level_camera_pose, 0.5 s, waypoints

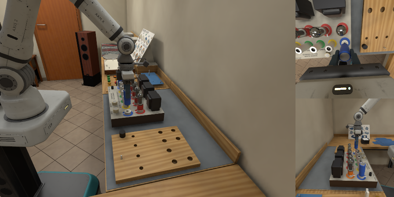R -88 359 698, -1 100 -1, 27 0 -96, 34. Base. Camera 532, 1 48 88, 100 -3 0
R478590424499600499527500404034 B500500500

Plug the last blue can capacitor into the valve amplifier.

R478595424499600499527499404000 B500500499
